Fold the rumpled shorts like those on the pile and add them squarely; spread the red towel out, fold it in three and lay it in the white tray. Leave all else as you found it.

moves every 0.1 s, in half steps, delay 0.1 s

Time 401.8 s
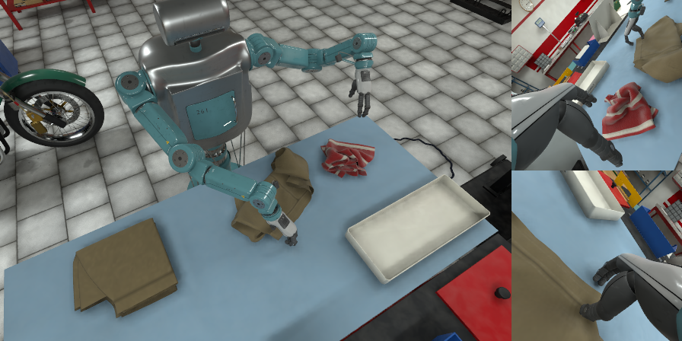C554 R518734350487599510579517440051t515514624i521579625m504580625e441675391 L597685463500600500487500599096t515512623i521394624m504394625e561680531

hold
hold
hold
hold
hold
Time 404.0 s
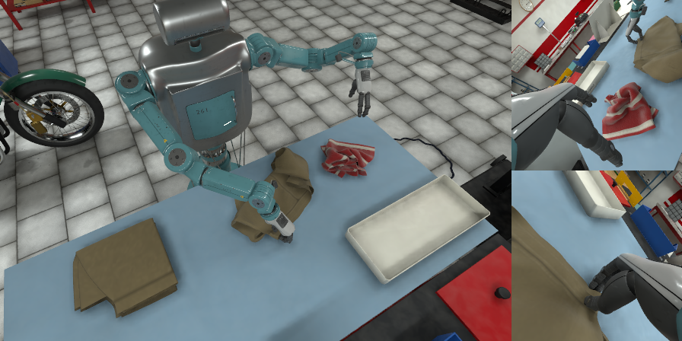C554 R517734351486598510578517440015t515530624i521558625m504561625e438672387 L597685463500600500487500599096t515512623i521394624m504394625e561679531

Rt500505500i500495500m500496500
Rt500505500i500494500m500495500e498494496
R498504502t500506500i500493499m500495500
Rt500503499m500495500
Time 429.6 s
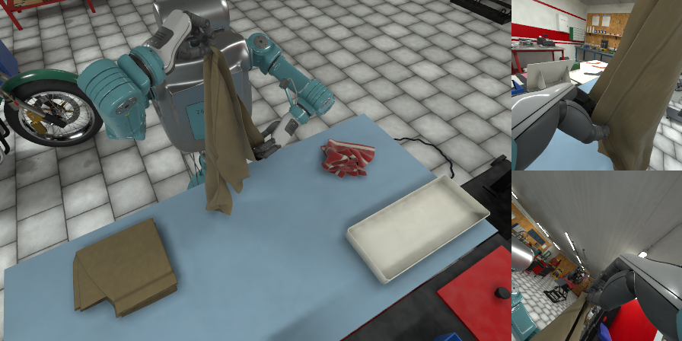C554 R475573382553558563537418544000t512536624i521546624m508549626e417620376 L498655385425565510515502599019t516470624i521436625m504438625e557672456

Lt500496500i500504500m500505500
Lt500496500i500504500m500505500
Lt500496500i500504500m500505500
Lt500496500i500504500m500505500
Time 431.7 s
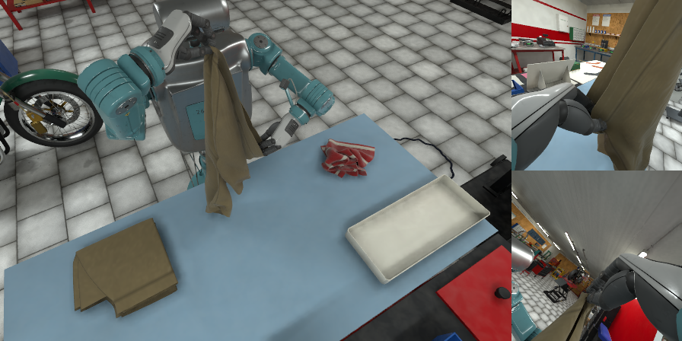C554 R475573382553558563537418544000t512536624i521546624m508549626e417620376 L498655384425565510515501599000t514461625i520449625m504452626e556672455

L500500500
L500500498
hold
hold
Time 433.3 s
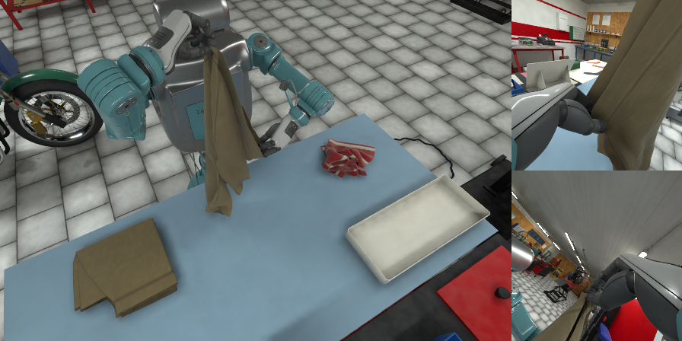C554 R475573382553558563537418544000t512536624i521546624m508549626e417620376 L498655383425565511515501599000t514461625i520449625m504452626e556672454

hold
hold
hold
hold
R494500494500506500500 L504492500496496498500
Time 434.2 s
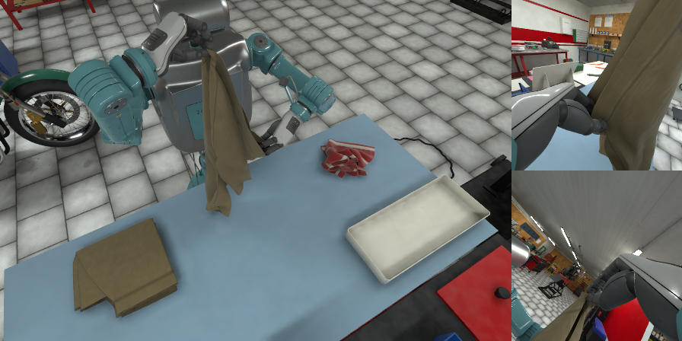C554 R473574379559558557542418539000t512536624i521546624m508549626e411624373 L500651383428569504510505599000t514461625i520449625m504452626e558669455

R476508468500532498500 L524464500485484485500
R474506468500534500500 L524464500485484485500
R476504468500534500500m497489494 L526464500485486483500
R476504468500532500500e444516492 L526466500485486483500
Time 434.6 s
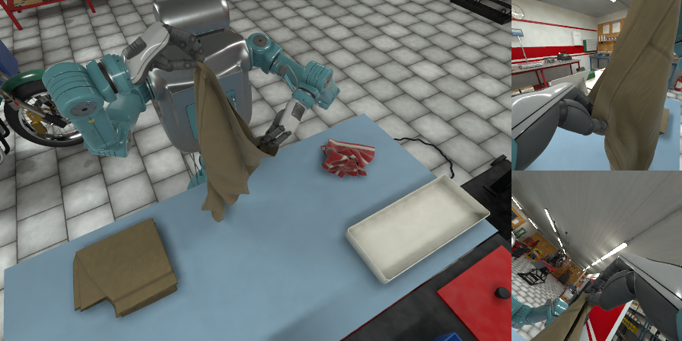C554 R468576372571557541550418529000t512536624i521546624m508549626e401630370 L506644382437576488500516599000t514461625i521449625m504452626e561664457

R476504468500532500500 L524468498483486483500
R478504469500534500500 L522468497483484485500
R480504471500534500500 L522466497485484485500
R480506471500532500500 L524464498485484483500
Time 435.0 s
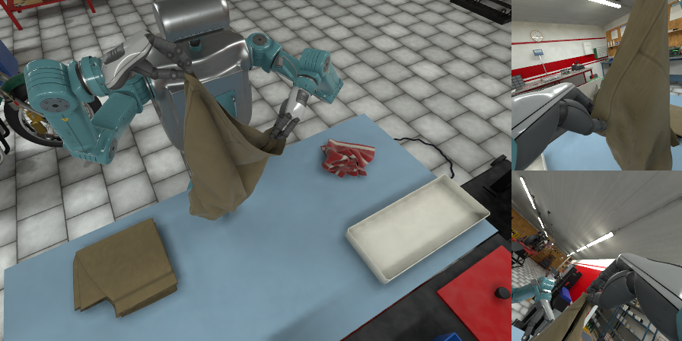C554 R464577364579557523555418516000t512536624i521546624m508549626e390633369 L512637381448581472492528596000t514461625i520450625m504452626e563659459

R480510471500532500500 L522462497483486483500
R482510471500534500500 L518462497483486483500
R484510473500534500500 L516460497485484483500
R486512473500534500500 L516460495485484483500
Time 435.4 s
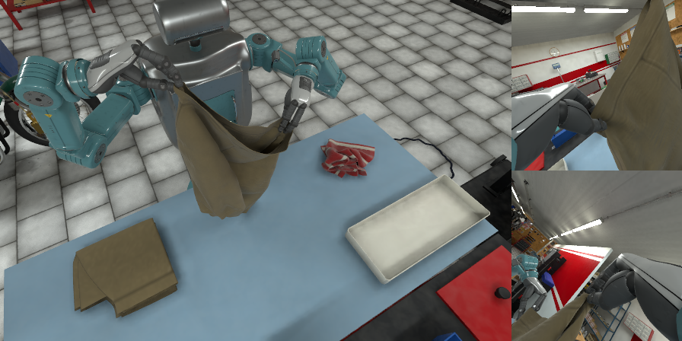C554 R461578358582557505557418503000t512536624i521546624m508549626e383635369 L516630380461582459487539591000t514461625i521450625m504452626e564655459

R488512471500532500500 L516460495483484485500
R488512473498532500500 L516460495483486485500
R490514473498534500500 L514458495485484483500
R492516473500534500500 L512456493485484483500
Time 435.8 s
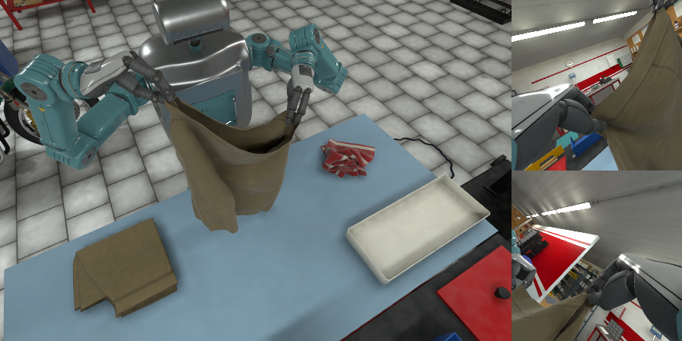C554 R458581351581557486557418490000t512536624i521546624m508549626e375637371 L520622378475581446482551584000t514461625i521450625m504452626e565650459

R494518474500534500500 L508456493483484483500
R496518476500534500500 L509458491483486483500
R498518476500532500500e477494509 L509456491483486483500
R498516476500532500500e484492507 L509454491483484485500
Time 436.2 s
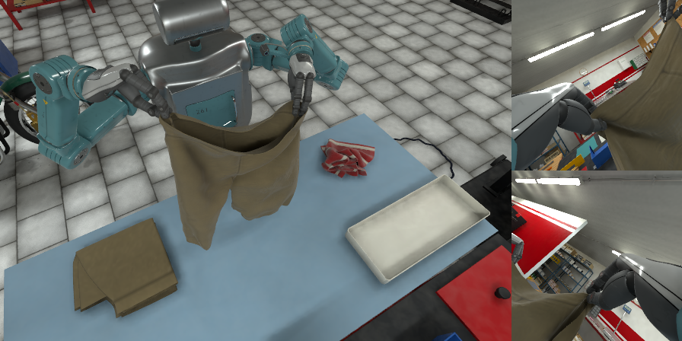C554 R456585344573557464551418475000t512536624i521546624m508549626e368638373 L524611376494575434480564574000t514461625i521450625m504453625e563643456

R498518476500534500500e496498502 L507456490485484485500
R497518478500534500500e500500500 L505456490485484483500
R499518478500532500500 L507456488483484483500
R499516478500530500500 L507458490485486485500
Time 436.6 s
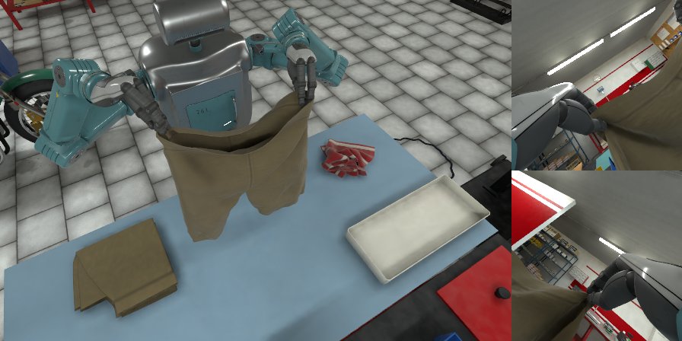C554 R456589338563557447544418463000t512536624i521546624m508549626e368637373 L526602373511567426480574564000t514461625i521450625m504453625e561637454

R501516480500528500500 L505464490487488487500
R501512484500524500500 L502470492489490489500
R501508488500518500500 L502478494491492491500
R500504494 L500486498
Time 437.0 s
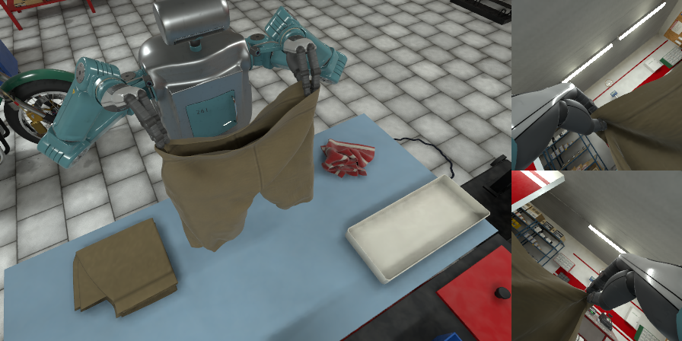C554 R455592334552557436536418455000t512536624i521546624m508549626e370637372 L527594371523558422482581556000t515461625i521450625m504453625e559634452

hold
hold
hold
hold
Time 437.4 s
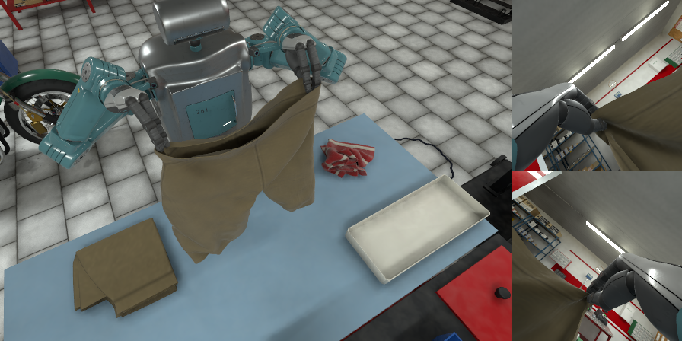C554 R455593333550557435535418454000t512536624i521546624m508549626e371637372 L527593371524557422483582554000t515461625i521450625m504453625e558634452

hold
hold
hold
hold
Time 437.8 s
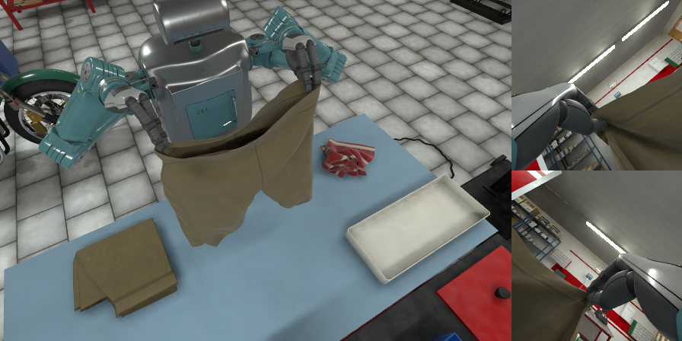C554 R455593333550557435535418454000t512536624i521546624m508549626e371637372 L527593371524557421483582554000t515461625i521450625m504453625e558634452

hold
hold
hold
hold
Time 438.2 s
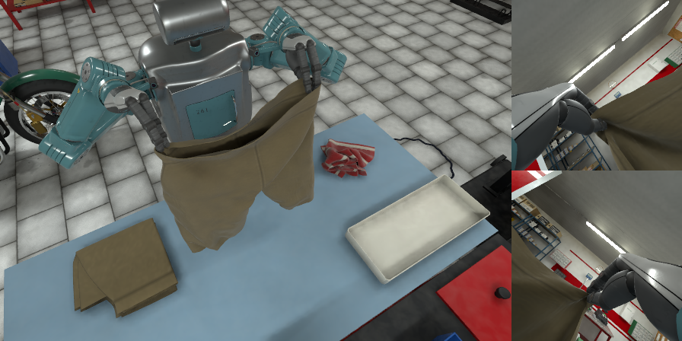C554 R455593333550557435535418454000t512536624i521546624m508549626e371637372 L527593371524557422483582554000t515461625i521450625m504453625e558634452

hold
hold
hold
hold
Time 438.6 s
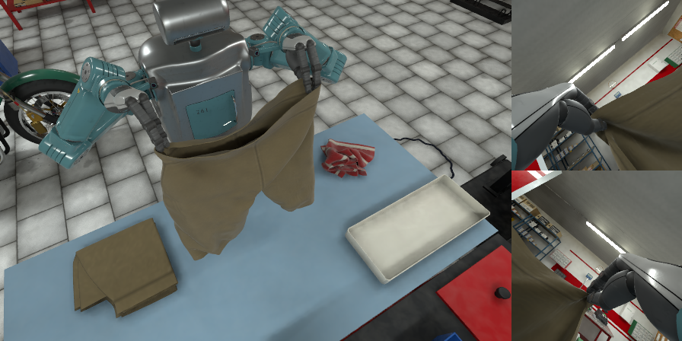C554 R455593333550557435535418454000t512536624i521546624m508549626e371637372 L527593371524557422482582554000t515461625i521450625m504453625e558634452

hold
hold
hold
hold
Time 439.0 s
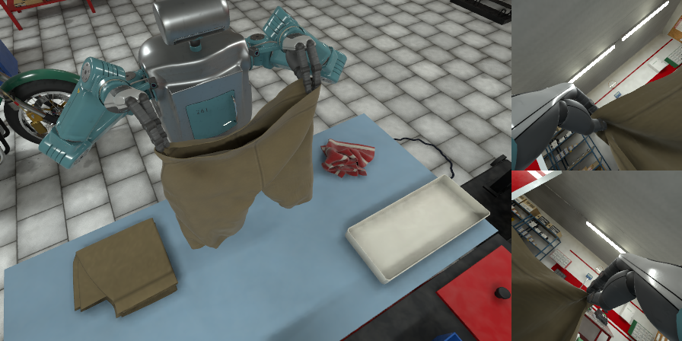C554 R455593333550557435535418454000t512536624i521546624m508549626e371637372 L527593371524557422482582554000t515461625i521450625m504453625e558634452

hold
hold
hold
hold
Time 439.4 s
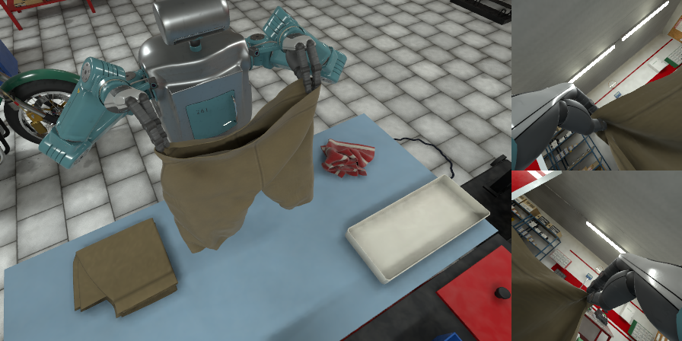C554 R455593333550557435535418454000t512536624i521546624m508549626e371637372 L527593371524557422483582554000t515461625i521450625m504453625e558634452

hold
hold
hold
hold
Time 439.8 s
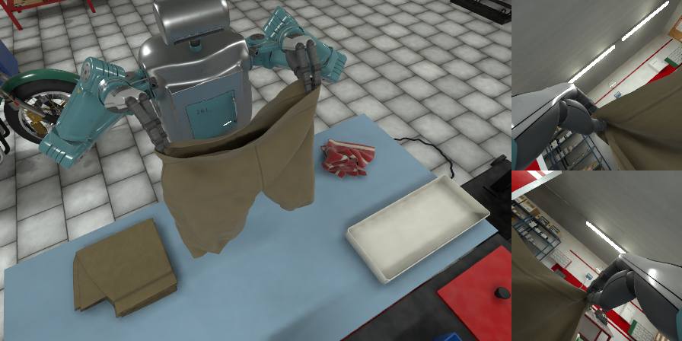C554 R455593333550557435535418454000t512536624i521546624m508549626e371637372 L527593371524557422483582554000t515461625i521450625m504453625e558634452

hold
hold
hold
hold
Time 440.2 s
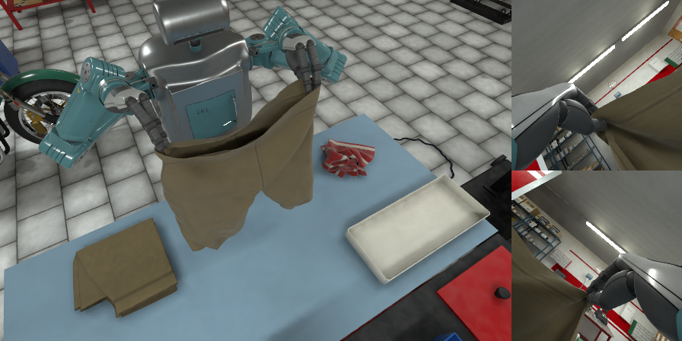C554 R455593333550557435535418454000t512536624i521546624m508549626e371637372 L527593371524557422483582554000t515461625i521450625m504453625e558634452

hold
hold
hold
hold
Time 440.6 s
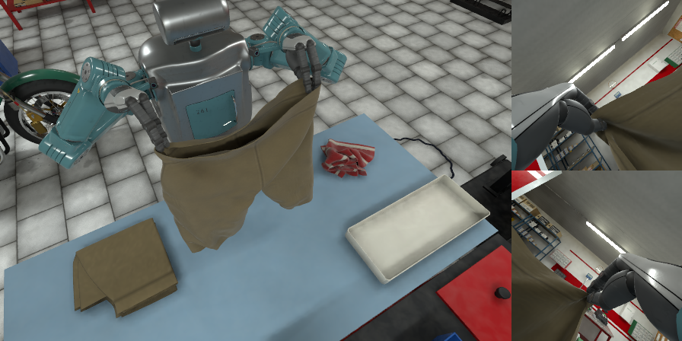C554 R455593333550557435535418454000t512536624i521546624m508549626e371637372 L527593371524557422483582554000t515461625i521450625m504453625e558634452

hold
hold
hold
hold
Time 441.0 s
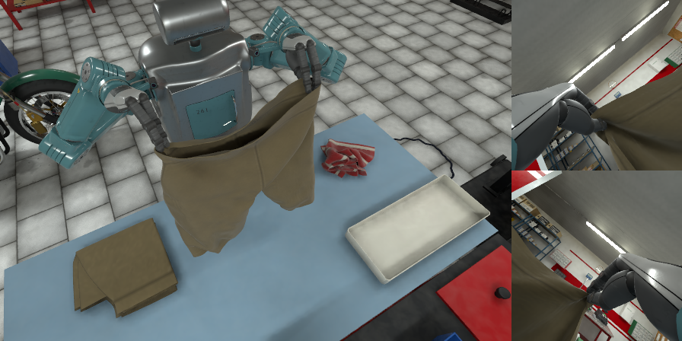C554 R455593333550557435535418454000t512536624i521546624m508549626e371637372 L527593371524557422483582554000t515461625i521450625m504453625e558634452

hold
hold
hold
hold
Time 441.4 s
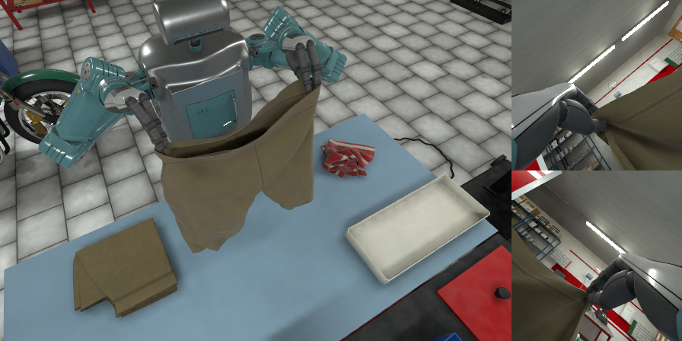C554 R455593333550557435535418454000t512536624i521546624m508549626e371637372 L527593371524557422483582554000t515461625i521450625m504453625e558634452

hold
hold
hold
hold
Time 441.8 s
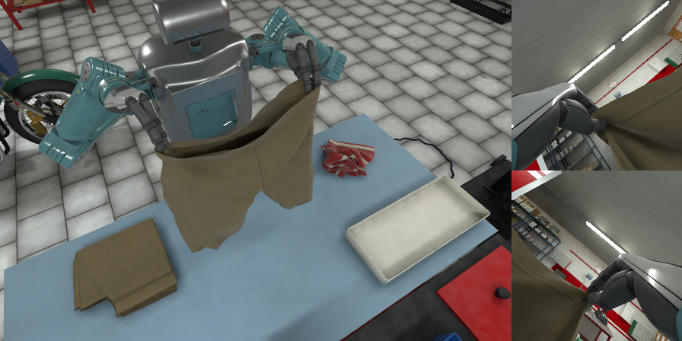C554 R455593333550557435535418454000t512536624i521546624m508549626e371637372 L527593371524557422483582554000t515461625i521450625m504453625e558634452

hold
hold
hold
hold
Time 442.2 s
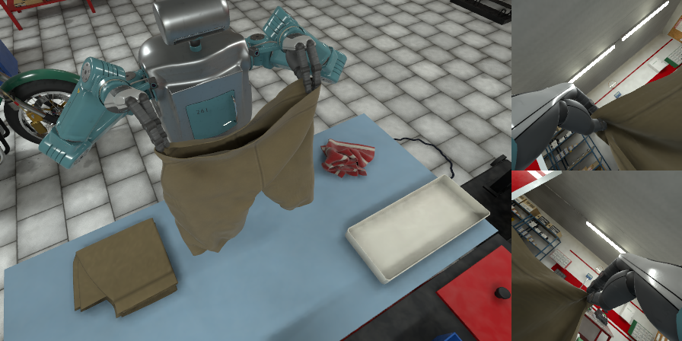C554 R455593333550557435535418454000t512536624i521546624m508549626e371637372 L527593371524557422483582554000t515461625i521450625m504453625e558634452

hold
hold
hold
hold
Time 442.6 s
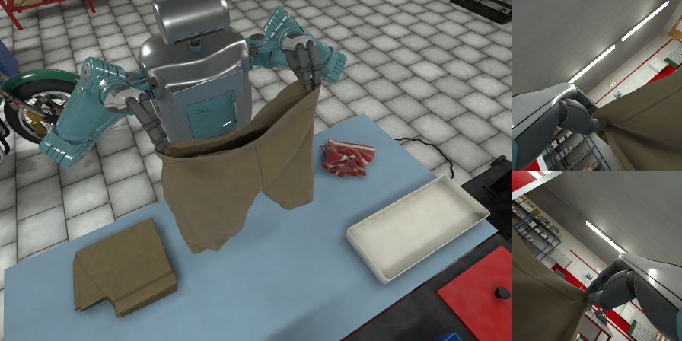C554 R455593333550557435535418454000t512536624i521546624m508549626e371637372 L527593371524557422483582554000t515461625i521450625m504453625e558634452

hold
hold
hold
hold
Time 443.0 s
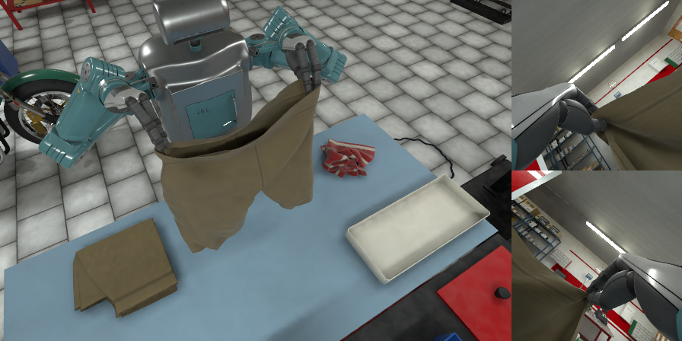C554 R455593333550557435535418454000t512536624i521546624m508549626e371637372 L527593371524557422483582554000t515461625i521450625m504453625e558634452

R507502486498500500500 L509500487498500498500
R514502469496500498500 L518500471496500498500e502500502
R525504453494500498500 L525502453494500498500e498506496
R530504444494502496500 L532502444492500498500
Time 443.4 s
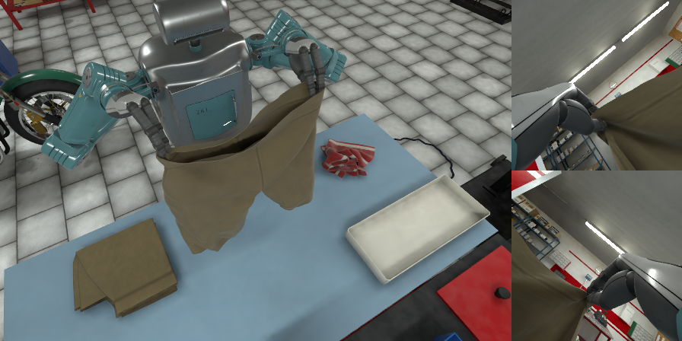C554 R457593329551556434534417456000t512536624i521546624m508549626e372638372 L530593367525556421483583553000t515461625i521450625m504453625e559634452

R532506436492502496500 L534506436492500498500
R534508430492500494500 L538506432490500495500
R537510428492500494500e535512492 L536510430490500495500
R537514428490500493500e532510494 L537512428490500497500
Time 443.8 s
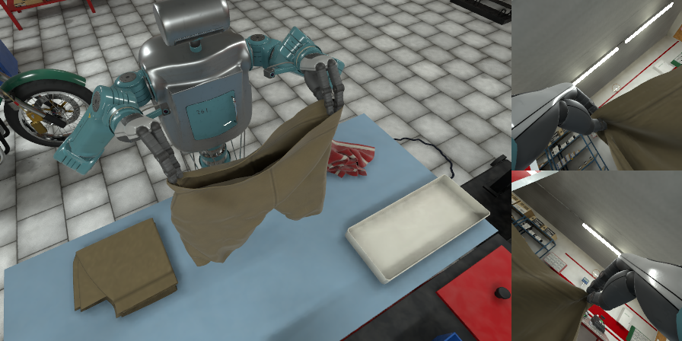C554 R464594315552551432531414460000t512536624i521546624m508549626e379641369 L537594353526550418485586548000t515461625i521450625m504453625e557638449

R537518426492500496500 L539516426492500498500
R539524424494500496500 L541522424492500498500
R541530422494500496500 L541532422494500498500
R541540424 L541540424494500498500
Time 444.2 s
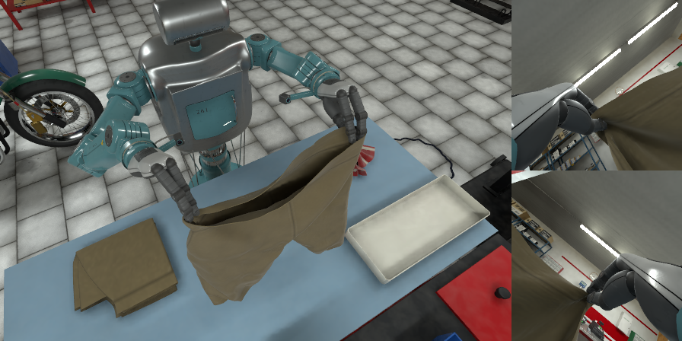C554 R473599299554546429528411464000t512536624i521546624m508549626e387643368 L546598337527546415487589544000t515461625i521450625m504453625e552641444

R532546440496502498500 L532546440494500498500
R520552461496502498500 L520550461e487522487
R505558488500500500500 L507558488500500500500e504532502
R493566510504500502500 L493566510506500502500e515540513
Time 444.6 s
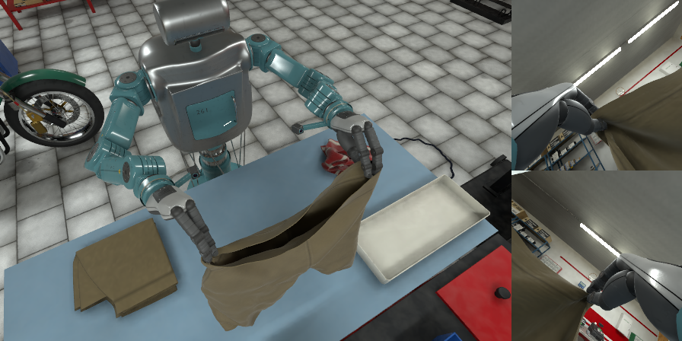C554 R479609287554544428527410465000t512536624i521546624m508549626e396646368 L552609325527543414488590542000t515461625i521450625m504453625e547644440

R484572525508500504500 L486574527510498505500e523548521
R482576535510500507500 L482576537510498505500
R480572539509500509500 L482574539512500503500
R479566541510500507500 L479566541512500503500
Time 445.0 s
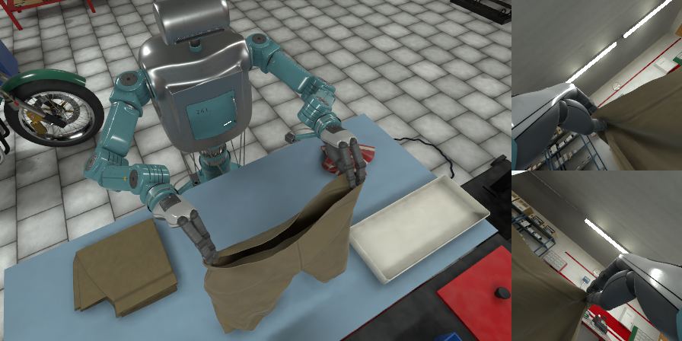C554 R475627294552551431531414460000t512536624i521546624m508549626e388659369 L548627332526550418485586548000t515461625i521450625m504453625e553657445

R477562545510500507500 L475562545512500503500
R475560549509500509500e451524513 L475560549512500505500
R473556552509500509500e447520515 L475556553512500505500
R473556554510500507500e449520517 L471554554512500503500
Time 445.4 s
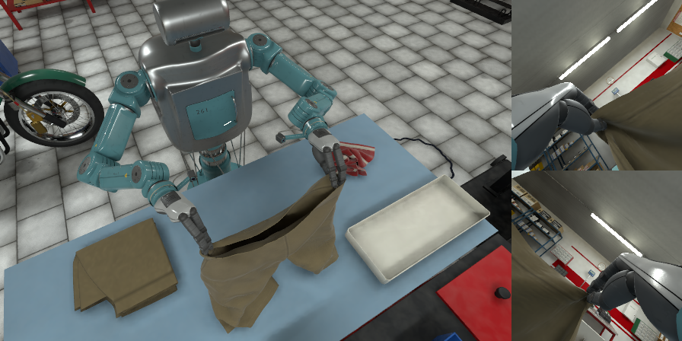C554 R470640304549558435535418455000t512536624i521546624m508549626e377665372 L543640342525558422483582555000t515461625i521450625m504453625e557665452

R472556556512500507500 L471554554512500503500e518522533
R470554556511500509500 L471554554512500505500
R470554556509500509500 L470556556512500505500
R473556554509500509500 L471556554514500505500
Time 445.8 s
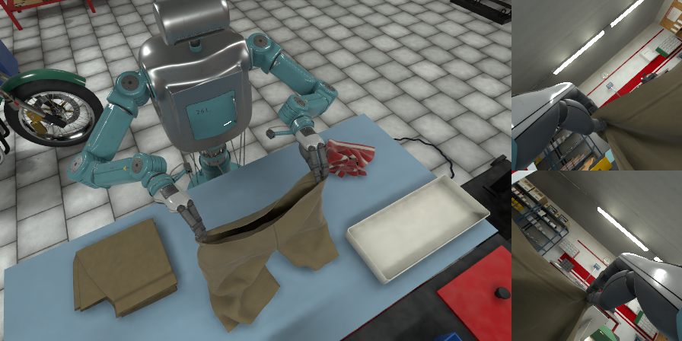C554 R464650315546564439539423449000t512536624i521546624m508549626e370668375 L537650353523563426481577561000t515460625i521450625m504453625e559669457

R473556552511500509500 L473556552514500503500
R473556552511500509500 L473556552514500503500
R473556552511500509500 L473556552514500505500e508516525
R473556552511500509500 L473554552514500505500e506514524
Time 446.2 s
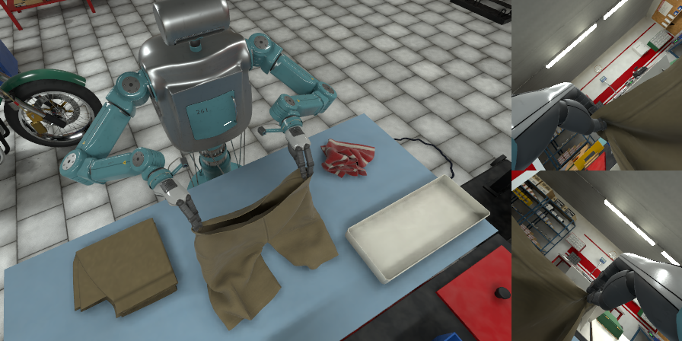C554 R458664328542572444544430443000t512536624i521546624m508549626e359671381 L530664366521572433479570568000t515460625i521450625m504453625e561676464

R473556552513500509500 L473554552516500505500
R473554552513498509500 L473554552516500505500
R473554552511498509500 L473556552514500505500
R475554553511500509500 L473554550514500503500
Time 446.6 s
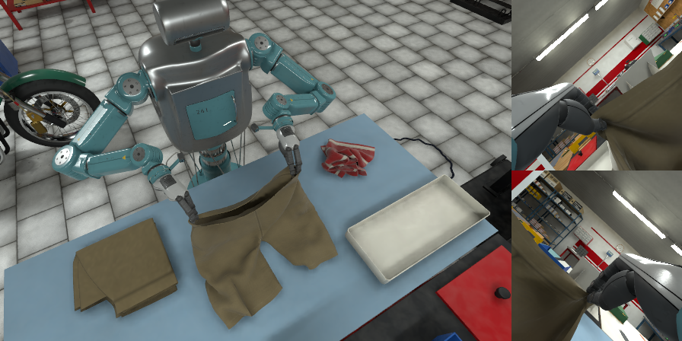C554 R452676340537579451548438438000t512536624i521546624m508549626e350671387 L524676377519579441476562575000t515460625i521450625m504453626e561681470

R475550549511500509500 L475550549514500503500
R477544543509500509500 L477544543512500503500
R482536535508500506500 L482536535510500503500e499510512
R486528527506500504500 L486528527508500502500
